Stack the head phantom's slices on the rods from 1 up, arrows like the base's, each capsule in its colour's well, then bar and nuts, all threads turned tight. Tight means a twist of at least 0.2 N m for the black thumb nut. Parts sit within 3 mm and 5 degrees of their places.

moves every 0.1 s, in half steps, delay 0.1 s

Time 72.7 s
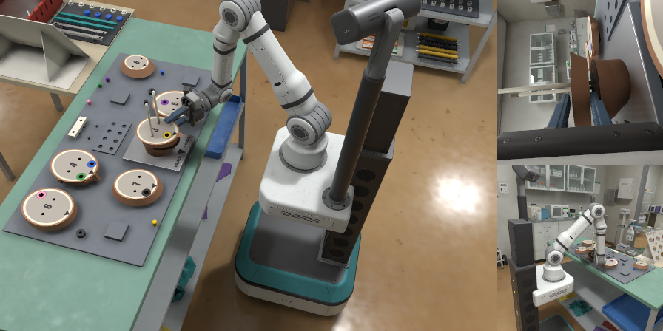C553 R438795520427503432501600504031e498703548

R523498521
R526496524
R526490524
R525480523
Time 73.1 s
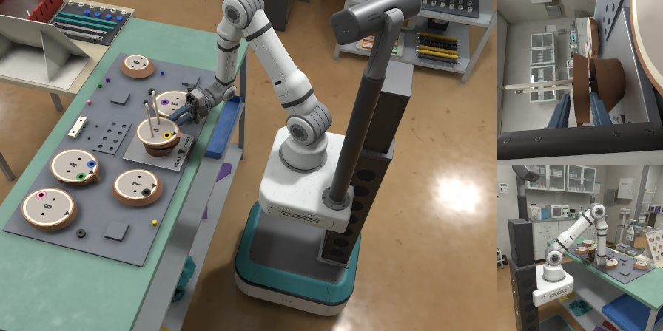C553 R442795524427503432501600503030e501703551

R520466514504498499500
R513452500509496497496
R501440474518494496500
R490434450525492493500
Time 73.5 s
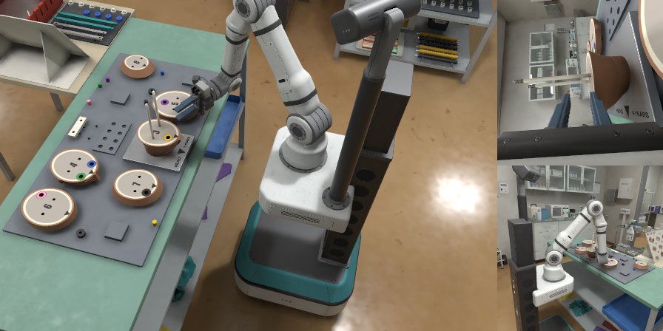C553 R447788527428506431502600507030e509696548

R485432437533490490500
R486434433535488491500
R488440432535488491500
R488448432536490493500
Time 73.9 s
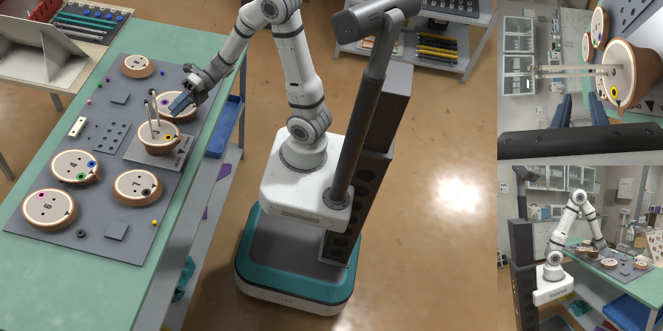C553 R444774514434526430507596529026e526682527

R490454433536490493500
R494462432534488494500
R494472432534488494500
R493480430537488495500
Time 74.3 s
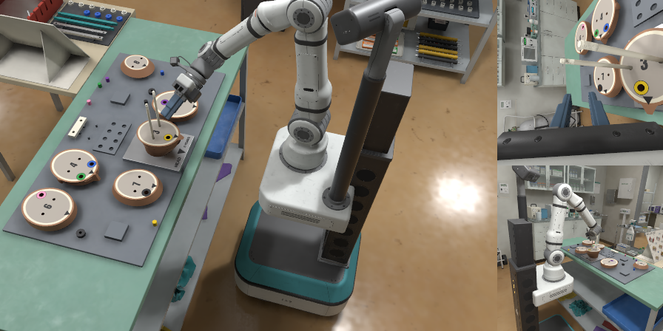C553 R442764499441548434509584553026e543677513

R493490430537488497500
R494498432535488498500
R494510432535490498500
R495518429535490498500
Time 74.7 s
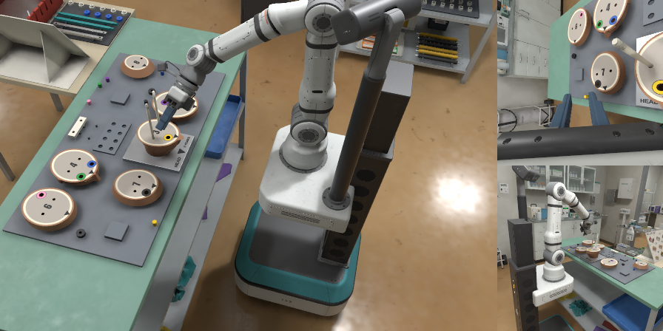C553 R440762484448566445506567574026e550677509

R494528426536488499500
R492540426536488499500
R492554426534488500500
R493566428534488500500
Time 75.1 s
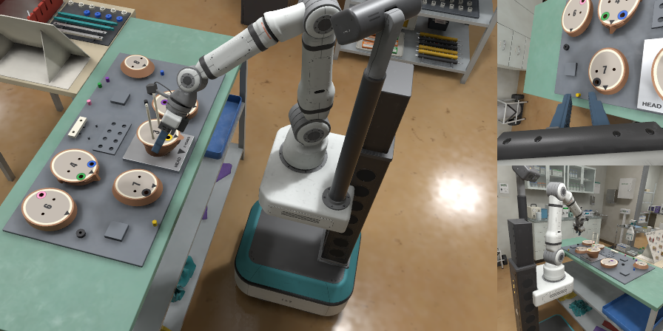C553 R439768468453579461500544590026e546677507

R491576431533490503500
R490582433531490503500
R492584439529490502500
R492586443526492501500
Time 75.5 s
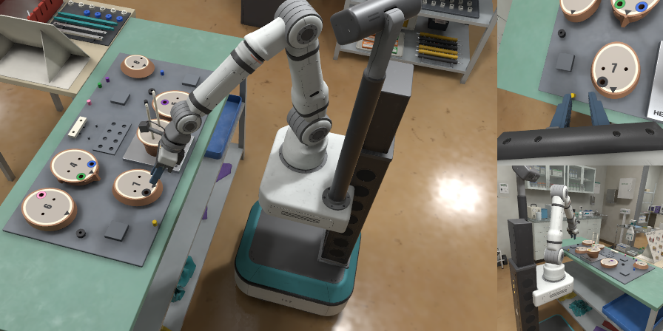C553 R436784453455586478493521598026e532680498

R492584450522494502500
R493578458518494504500
R495558470514496503500
R497536482509498501500
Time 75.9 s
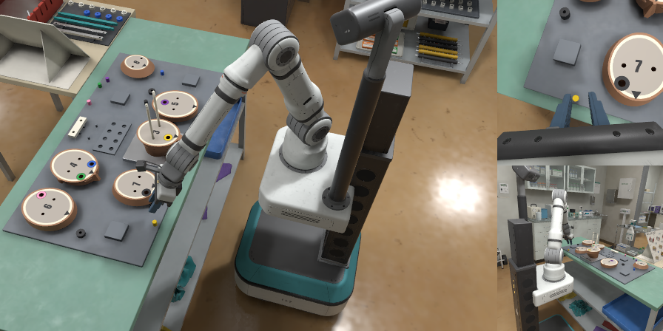C553 R434802442454588491487503599026e518686485

R500516494
hold
hold
hold
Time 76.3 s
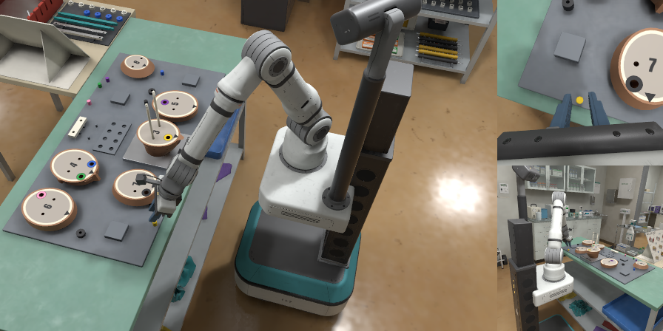C553 R434807440454589494487499599026e514689480

R499510498
R499522498
R500530496499498498500
R501532497
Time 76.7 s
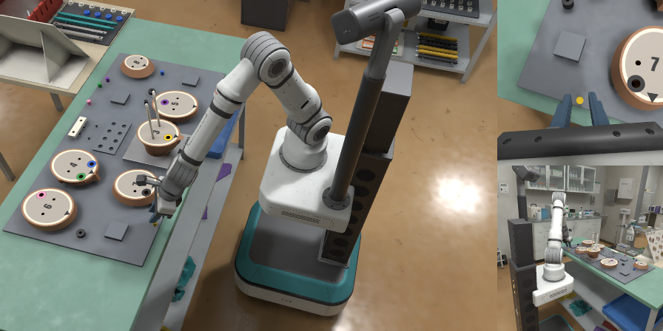C553 R434809439454589494487500599026e513690480

R500528500
R502522499
R502512499
hold
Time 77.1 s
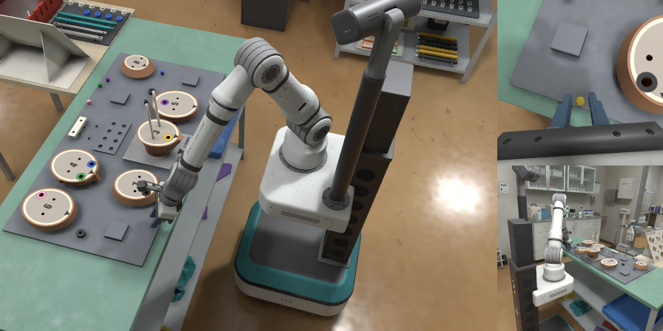C553 R434815439455589494486500599026e510692477

hold
R500500500500500500484
hold
hold
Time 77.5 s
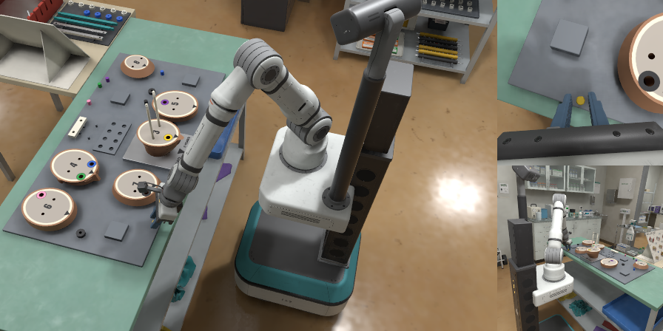C553 R434816439455589494486500599020e510693477

hold
hold
hold
R500484500
R499468503
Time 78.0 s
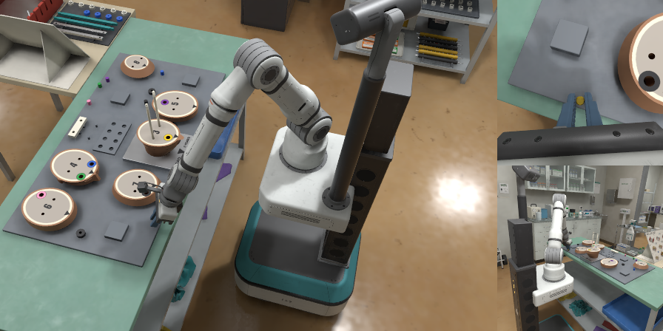C553 R434815439455589494486500599013e510693477

R500446511500502500500
R499430522500504500500
R503428548500508500500
R504436575500512500500
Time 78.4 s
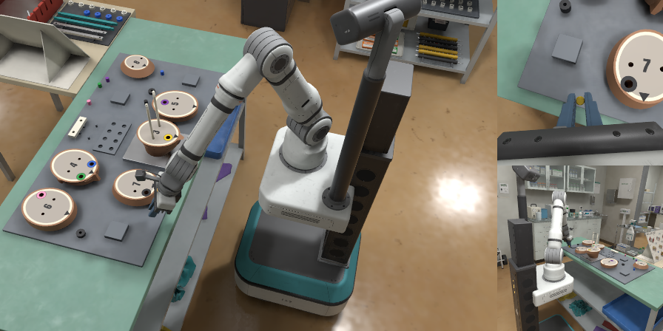C553 R434803442454589494488500599013e515688482

R505446594500516500500
R504450603500518500500
R505458607500518500500
R506464609502518499500
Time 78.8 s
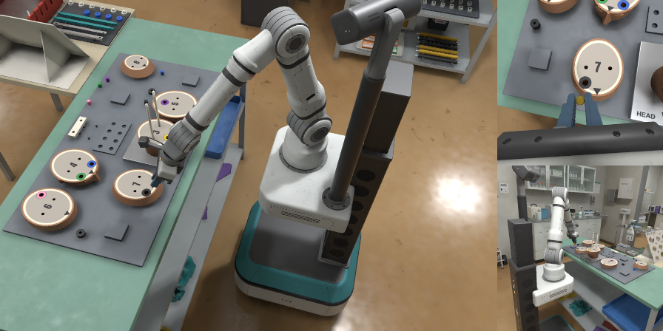C553 R435792463454589499499501600013e526682494

R506470609502518499500
R507478611502520499500
R506488613500520500500
R506496613500518500500
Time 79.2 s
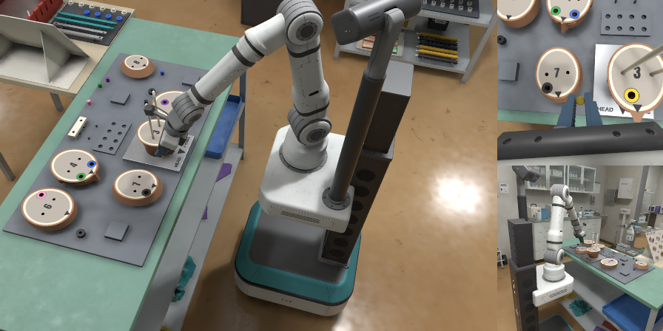C553 R437786486455589505513501599013e535679503

R505502600503516501500
R505508583503514501500
R502514552502510499500
R501520525
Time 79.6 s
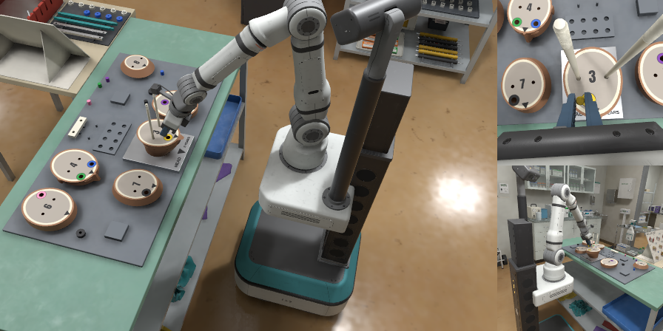C553 R439787506455589510524501597013e538678507

R501514508500502500500
hold
hold
R499500498
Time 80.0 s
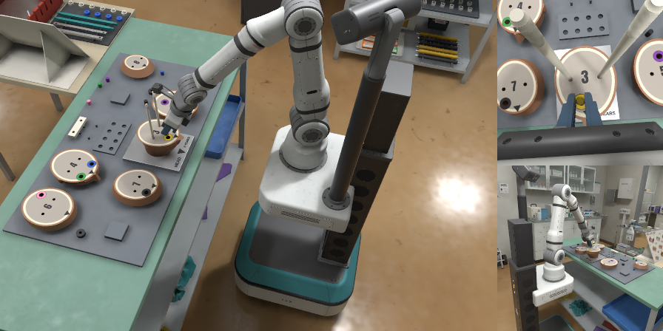C553 R439789508456589511525501597013e536678507

R499502498
R502508499
R504516499502500499500
R504520499
